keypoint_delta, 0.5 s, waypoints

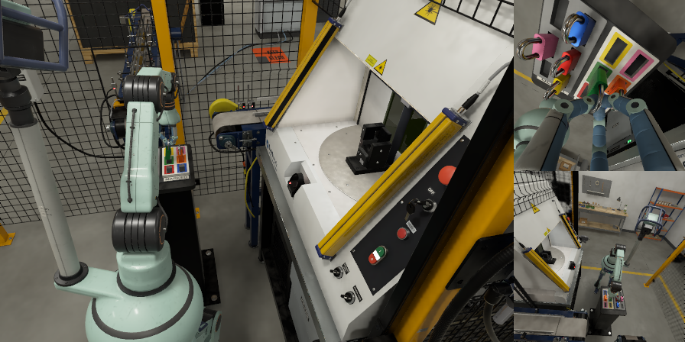R -343 821 1152, -4 98 -19, 97 9 23, 0, tips 0 -7 146, 6 3 143, -6 3 143. Base. Camera 929, 1 64 77, 100 -2 0

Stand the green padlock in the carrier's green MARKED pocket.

R500502500495500499504501501t500509495i491495494m509495494 B500500500
